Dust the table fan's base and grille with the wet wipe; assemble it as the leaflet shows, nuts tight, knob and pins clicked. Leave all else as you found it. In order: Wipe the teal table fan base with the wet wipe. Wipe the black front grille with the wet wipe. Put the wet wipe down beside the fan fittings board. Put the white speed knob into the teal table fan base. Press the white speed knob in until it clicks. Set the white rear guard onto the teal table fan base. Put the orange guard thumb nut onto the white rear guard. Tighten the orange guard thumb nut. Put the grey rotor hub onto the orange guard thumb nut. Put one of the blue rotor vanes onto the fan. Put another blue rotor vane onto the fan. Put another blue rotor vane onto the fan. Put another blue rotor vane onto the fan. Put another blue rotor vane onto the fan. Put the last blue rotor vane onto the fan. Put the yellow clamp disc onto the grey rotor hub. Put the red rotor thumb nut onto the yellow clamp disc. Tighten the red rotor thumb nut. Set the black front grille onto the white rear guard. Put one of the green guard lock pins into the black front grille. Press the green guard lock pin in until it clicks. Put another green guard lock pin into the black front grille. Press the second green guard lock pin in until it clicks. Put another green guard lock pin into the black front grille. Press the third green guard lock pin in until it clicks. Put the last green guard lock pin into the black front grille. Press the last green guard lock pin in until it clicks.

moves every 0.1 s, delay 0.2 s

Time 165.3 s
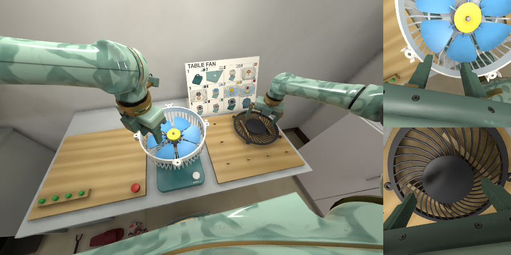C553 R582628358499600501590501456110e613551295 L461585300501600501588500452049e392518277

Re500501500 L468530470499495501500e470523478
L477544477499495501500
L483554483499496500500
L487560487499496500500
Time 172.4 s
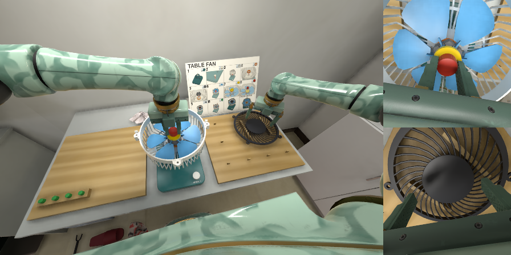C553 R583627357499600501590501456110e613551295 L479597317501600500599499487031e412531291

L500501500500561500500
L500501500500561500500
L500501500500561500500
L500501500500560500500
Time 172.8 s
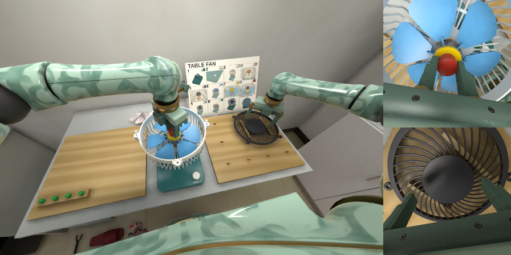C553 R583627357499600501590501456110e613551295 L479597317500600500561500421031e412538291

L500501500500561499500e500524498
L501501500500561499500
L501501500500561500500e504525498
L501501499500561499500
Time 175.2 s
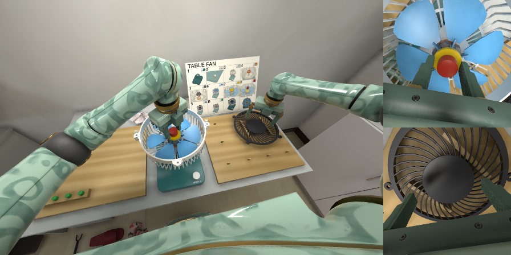C553 R583627357499600501590501456110e613551295 L479598317500600500566500575043e420572286

hold
L500499499500492500500
L501499499500481500500
L501499499500466499500e497494502
L500499499500453500500
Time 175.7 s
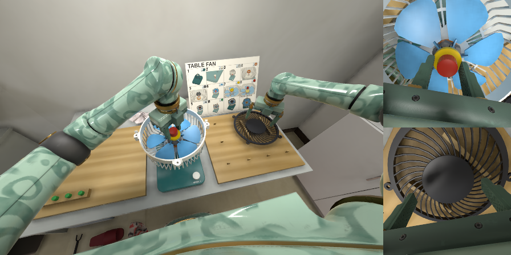C553 R582627357499600501590501456110e613551295 L479597317500600500560500580043e420572286

L500499499500444500500e488477506
L500499500500441500500
L500499500500441499500
L500499500500441500500
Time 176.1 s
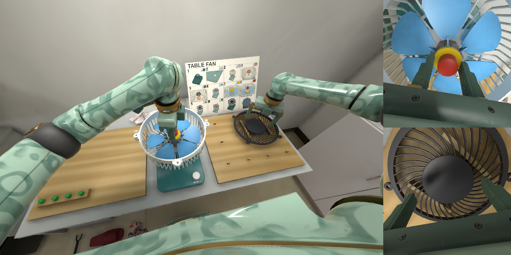C553 R582627357499600501590501456110e613551295 L479597317500600500492500600043e417566288

L500499499500441500500e494482503
L500499499500440500500
L500499499500440500500
L500499500500440500500
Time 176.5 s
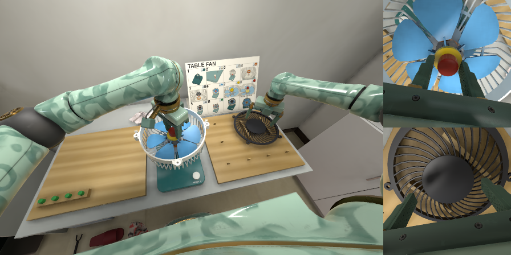C553 R583627357499600501590501456110e613551295 L480597317500600500412500548043e413554290

L500499500500441500500e497482501
L500499500500441500500
L500500499500441500500e500487501
L500500499500440500500
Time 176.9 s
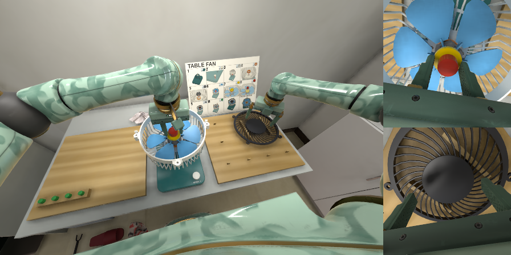C553 R582627358499600501590501456110e613551295 L480597317500600500407500462043e412546291

L500499499500440500500
L500499499500441500500
L500499499500441500500
L500499500500441500500
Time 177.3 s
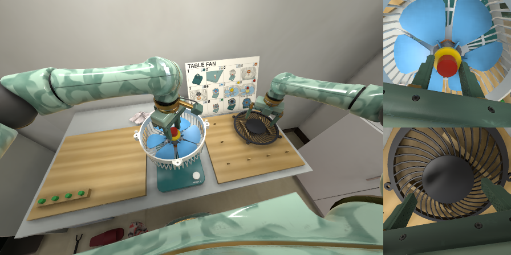C553 R582628357499600501590501456110e613551295 L480597317500600500461500408043e412540291

L500499500500440500500e502482499
L500499499500440500500
L500500499499440500500
L500500499500441500500
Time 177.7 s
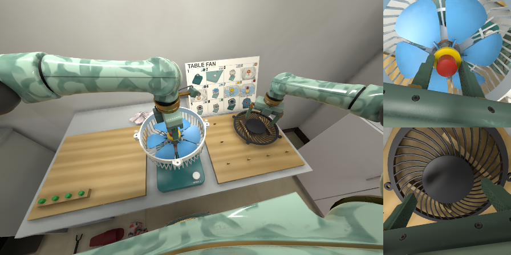C553 R582628358499600501590501456110e613551295 L480597317500600501546500411043e413531291

L500499499500440500500
L500499499500440500500
L500499500500441500500
L500499500500441500500
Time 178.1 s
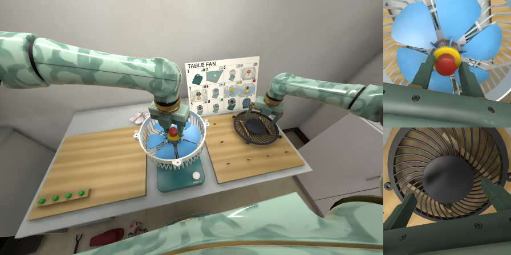C553 R582628358499600501590501456110e613551295 L480597317500600500600500492043e416520290

L500499499500441500500
L500499499500441500500
L500500499500441500500
L499500500500442500500
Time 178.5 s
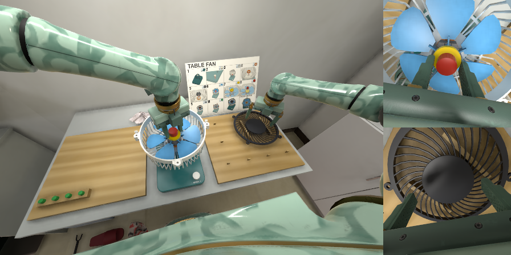C553 R582628358499600501590501456110e613551295 L480597317500600500570500571043e422510288

L500499500500453500500e517480493
L500499500500466500500
L500499499501481500500
hold
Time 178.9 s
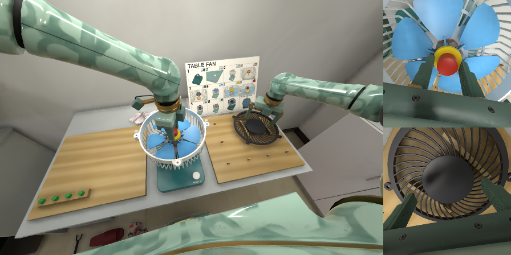C553 R582628358499600501590501456110e613551295 L480597317500600500512500599043e427504286

hold
hold
L500500500
L499500500499500500460
L499500500499500500460
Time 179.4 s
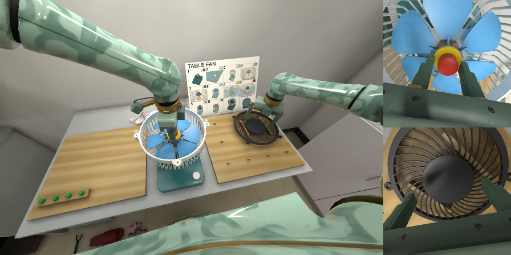C553 R582628358499600501590501456110e613551295 L480597317500600501501499600043e429502285

L500499500500500500469
hold
L500499499500502500500
L500499499500508500500
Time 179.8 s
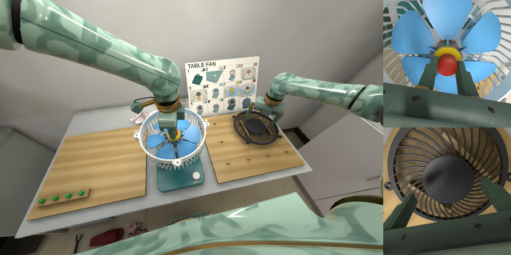C553 R582628358499600501590501456110e613551295 L480597317500600500501500600031e429502285

L500499499500517500500
L500500499500532500500
L500500499500545500500
L500500500500553499500
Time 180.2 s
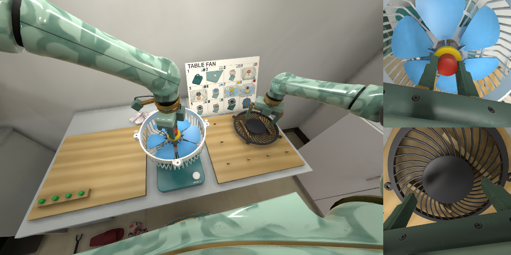C553 R582628357499600501590501456110e613551295 L480597317500600500520500598031e427503286

L500500500500557499500
L500500500500558499500
L500500500500558499500
L501500500500557499500
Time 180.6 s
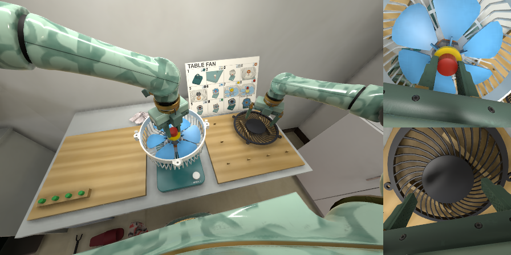C553 R583628358499600501590501456110e613551295 L479597317500600500589500545031e419514289

L501500500500557499500
L501500500500557499500
L501500500499557499500
L501500500499557499500
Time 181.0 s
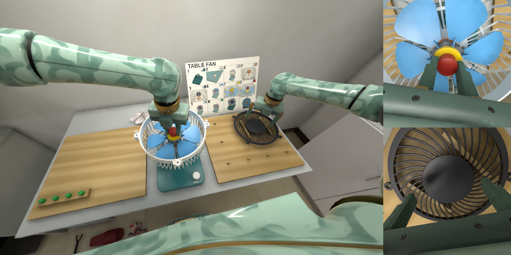C553 R583628358499600501590501456110e613551295 L479597317500600500596500472031e416521290

L501500500499558499500
L501500500499558499500
L501500500499558499500
L502500500499558500500
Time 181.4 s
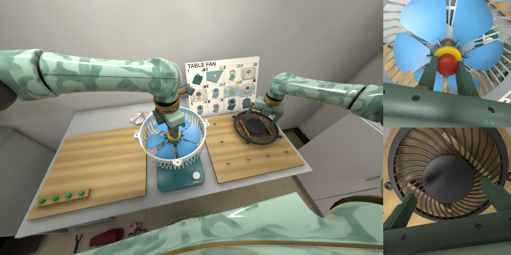C553 R583628358499600501590501456110e613551295 L479597317500600501543501410031e413530291

L502500500499557500500
L502500499499558500500
L501500499499558500500
L501500499499558500500
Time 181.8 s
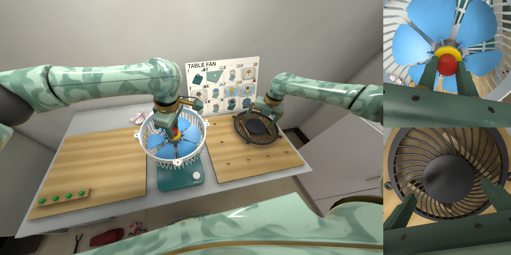C553 R583628358499600501590501456110e613551295 L479598317500600501450501413031e411540291

L501500499499558500500
L501500499499558500500
L501500499499558500500
L501500499499558501500e506522499
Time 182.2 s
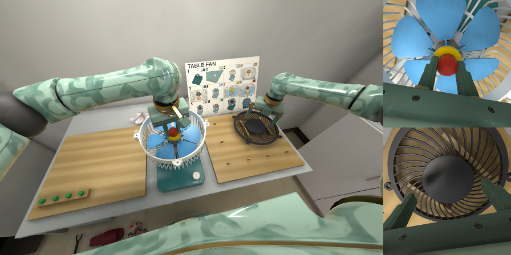C553 R583628358499600501590501456110e613551295 L479598317501600501402501481031e411549291

L501500499500558501500
L500500499500558501500
L500500499500558500500
L500500499500558500500
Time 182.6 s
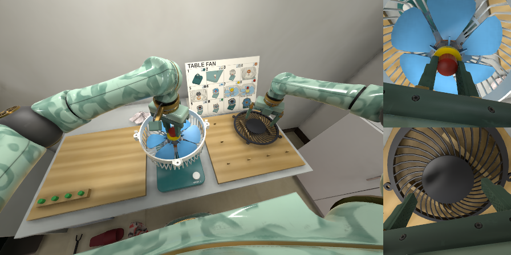C553 R583627357499600501590501456110e613551295 L479597317501600500416501554031e413555290

L500500499500557500500e509520496
L500500499500557500500
L500500499500557500500
L500500500501553500500
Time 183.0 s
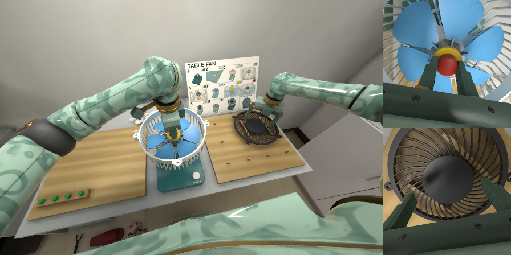C553 R582628357499600501590501456110e613551295 L479598317501600499496501600031e416565288

L500500500501545500500
L500500500501529500500e506511497
L500500500501512500512
hold
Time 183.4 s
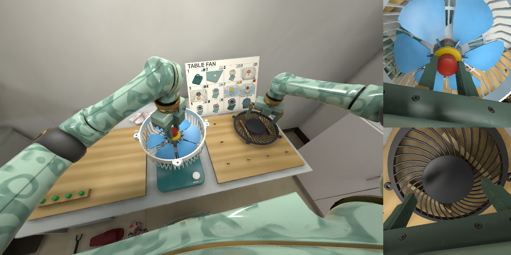C553 R582628358499600501590501456110e613551295 L479598317500600499554500584031e419569287

hold
hold
hold
hold
L500500499500492500500
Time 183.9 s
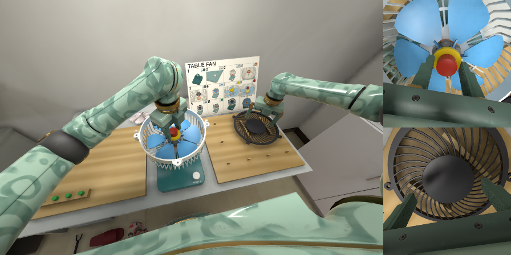C553 R582628357499600501590501456110e613551295 L479598317500600500559500581043e420571287

L500500499500481500500
L499499500500466500500
L499498500500453500500
L500499500500445500500e492484504
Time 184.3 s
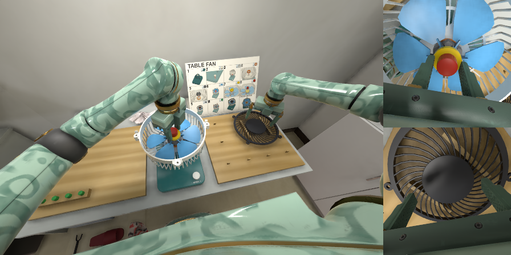C553 R582628357499600501590501456110e613551295 L479598317500600500534500594043e418568287

L500499499500443500500
L500499499500442500500
L500499500500441500500e493482503
L500499500500441500500
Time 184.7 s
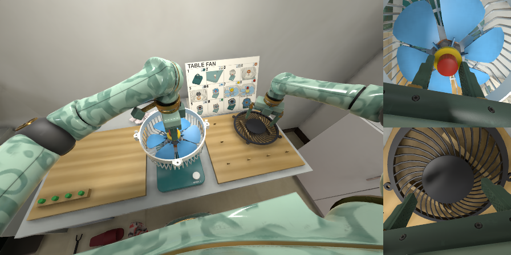C553 R582627357499600501590501456110e613551295 L479597317500600500463500593043e416563289

L500499499500441500500
L500499499500442500500
L500500499500441500500e497481502
L500499500500441500500
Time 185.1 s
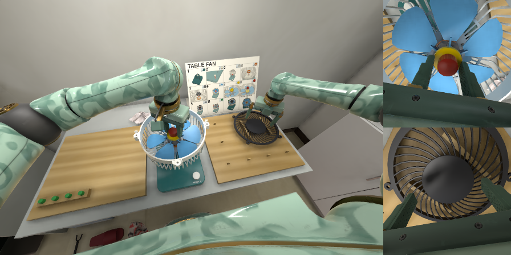C553 R583627357499600501590501456110e613551295 L480597317500600500402500520043e412551290

L500499500500441500500
L500499499500441500500
L500499499500441500500e500482501
L500499499500441500500
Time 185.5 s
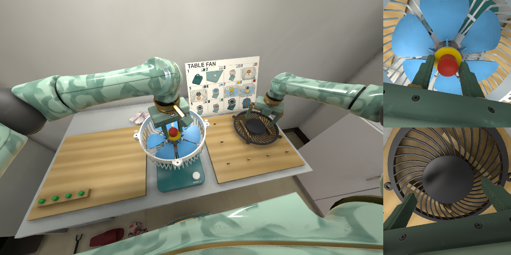C553 R583628357499600501590501456110e613551295 L480598317501600500416501446043e412545291

L500500499499441500500
L500499500499442500500
L500499500500441500500
L500499499500441501500
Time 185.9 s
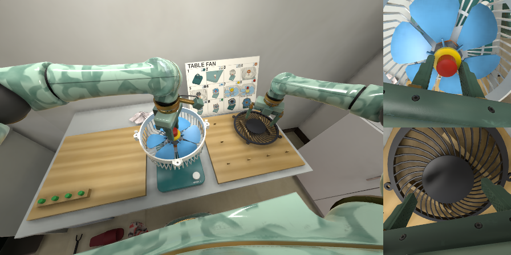C553 R583627357499600501590501456110e613551295 L480598317501600500488500401043e412537291

L500499499500441500500
L500499500500441500500
L500500499500441500500
L500500499499441500500
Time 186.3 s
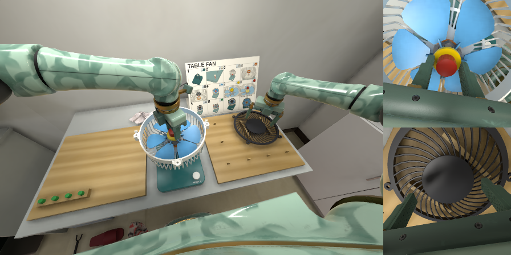C553 R582627357499600501590501456110e613551295 L480597317501600500568500427043e413527291

L500499499500441500500
L499499500500440500500
L500499499500441500500
L500499499500441500500
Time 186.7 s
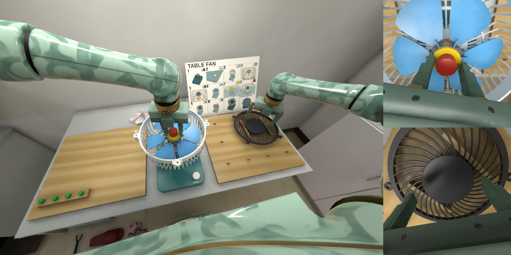C553 R583627357499600501590501456110e613551295 L480597317500600500600500506043e417518289

L500499499500441500500
L500499500500441500500
L500500500500444500500
L500500500500454500500
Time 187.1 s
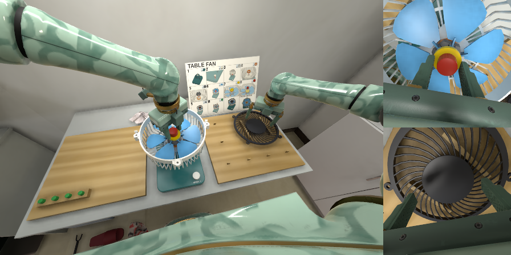C553 R583627357499600501590501456110e613551295 L480597317501600500549500587043e424506287

L500499499500467500500
L500499499500482500500
L500499499500494500500
hold
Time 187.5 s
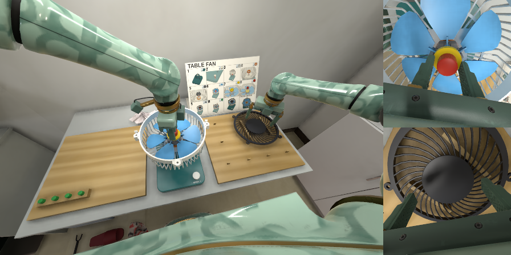C553 R582627357499600501590501456110e613551295 L480597317501600500500500600043e429501285

hold
hold
L499500500500500500460
L499500500500500500460
L500500499500500500469
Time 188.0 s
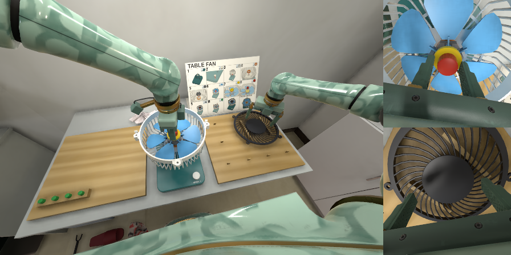C553 R582627357499600501590501456110e613551295 L480597317501600500499500600040e429501285

hold
L500500499500502500500
L500500499500508500500
L500500499500517500500
L500500499500532500500
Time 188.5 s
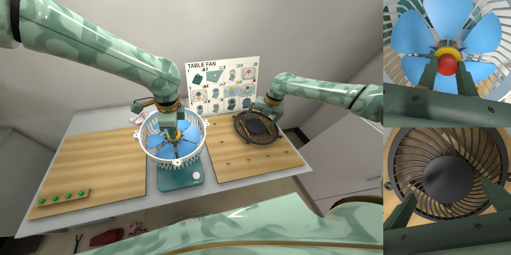C553 R582627357499600501590501456110e613551295 L480597317501600500504500600031e429501285

L500500499500545500500
L500500500500553500500
L500501500500557500500
L500501500500558500500
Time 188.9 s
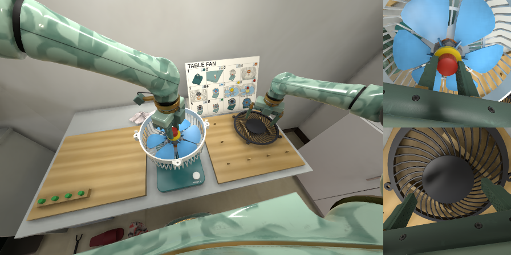C553 R583627357499600501590501456110e613551295 L480597317500600500560500580031e423508287

L500501500500557500500
L500501500500558500500
L500501500500557500500
L501501500500558500500
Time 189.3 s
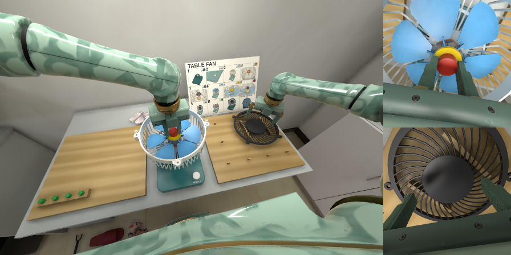C553 R583627357499600501590501456110e613551295 L480597317500600500598500518031e418515289

L501501500500557499500
L501501500500558500500
L501500500499558500500
L501500500499557500500
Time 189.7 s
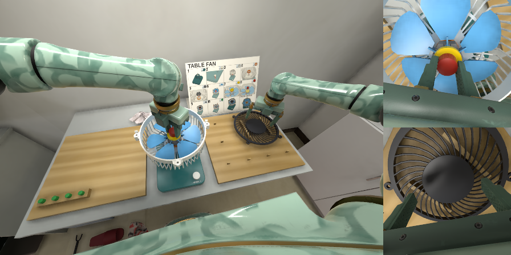C553 R583627357499600501590501456110e613551295 L479597317500600500578500437031e414524290

L501500500499557500500
L502500500499558500500
L502500499499558500500
L502500499499557500500
